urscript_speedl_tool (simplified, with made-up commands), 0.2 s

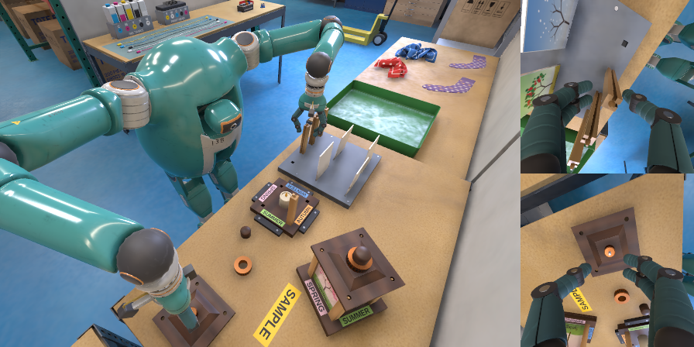R -151 559 148, 1 100 0, -59 1 81, 45, tips 0 -32 145, 12 31 147, -12 30 146. L 177 541 725, 1 100 0, -97 1 25, 42, tips 0 31 146, 12 -29 146, -12 -29 147. Base. Camera 647, 1 73 68, 100 -1 0

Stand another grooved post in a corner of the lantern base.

right: speedl(in_tool([0.000, 0.000, 0.000, 0.00, 0.00, 0.00]), a=5)
right: rq_move(163)
right: set_thumb([0.000, 0.000, 0.000])
right: set_index([0.000, 0.000, 0.000])
right: set_middle([0.000, 0.000, 0.000])
left: speedl(in_tool([0.000, 0.000, 0.000, 0.00, 0.00, 0.00]), a=5)
left: rq_move(191)
left: set_thumb([0.000, -0.065, 0.000])
left: set_index([0.000, 0.036, 0.011])
left: set_middle([0.000, 0.000, 0.000])
set_base([0.000, 0.000, 0.00])
